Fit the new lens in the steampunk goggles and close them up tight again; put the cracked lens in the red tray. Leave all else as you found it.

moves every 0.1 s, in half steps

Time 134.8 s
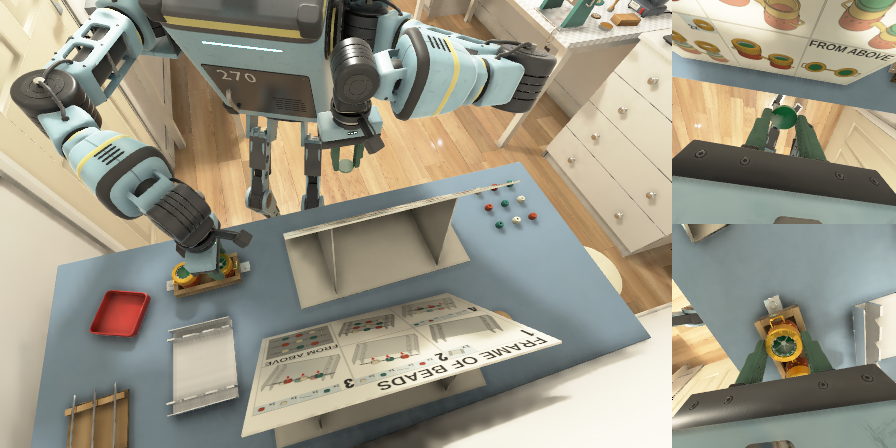C560 R442664316500600500514500401047e383599365 L511630360500600500402500479034e586587376

R500500500500492500500
R500500500500478500500
R502500499500442500500
R502500499498408501500
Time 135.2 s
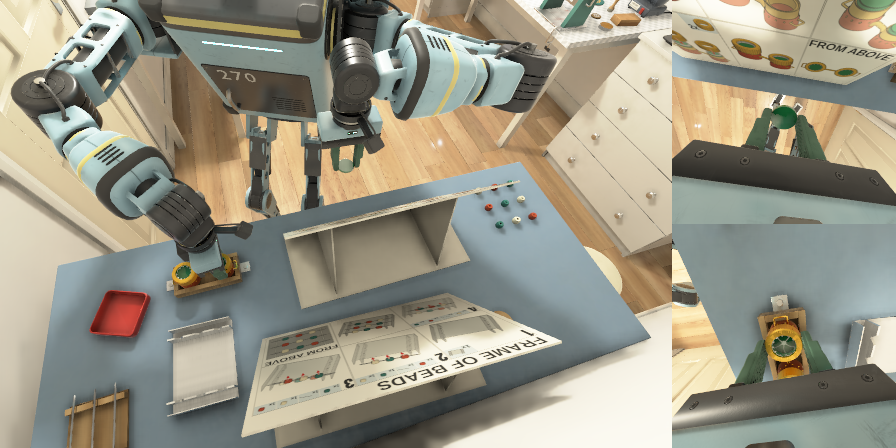C560 R442664316500600501543501410047e384600365 L511630361500600500402500479034e586587376

R502500499497394499500
R502500499499390498508
R500500500499390498500
R500500500499392498500
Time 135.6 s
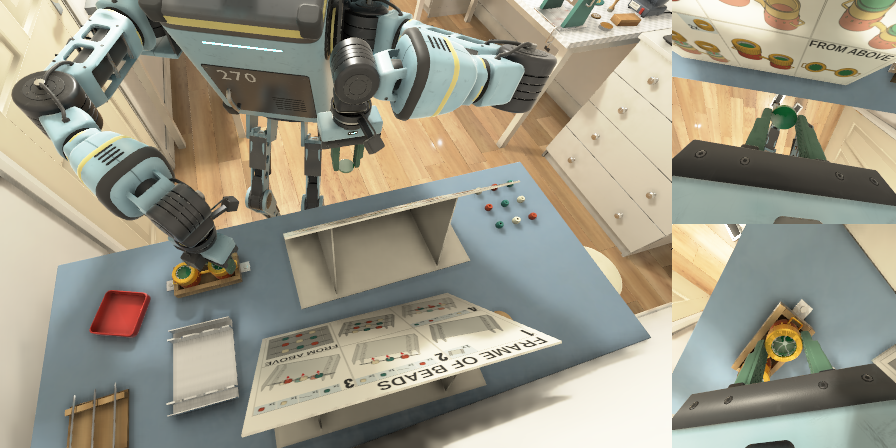C560 R442664316500600500596500472047e383600365 L511630360500600500402500479034e586587376

R500500500497392499500
R502500499497392499500
R502500499500392500500
R500500500500392500500
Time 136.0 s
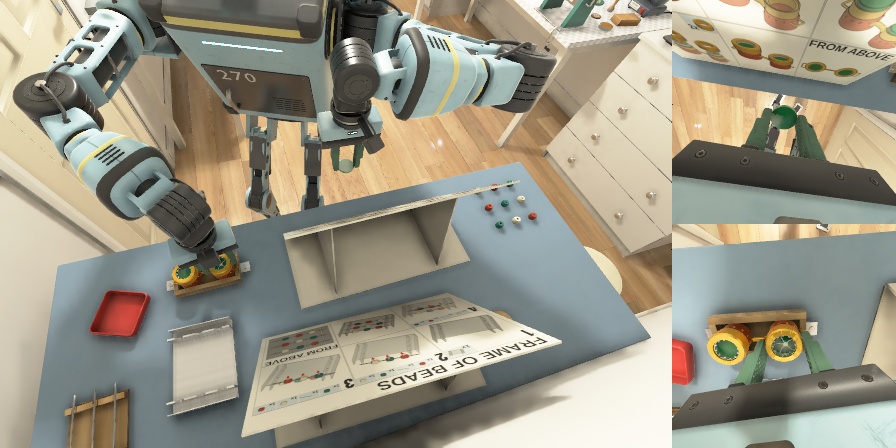C560 R442664316500600500586500551047e383601365 L511630360500600500402500479034e586587376

R500500500500392500500
R500500500498392501500
R500500500497390499500e497494499
R500500500499392498500
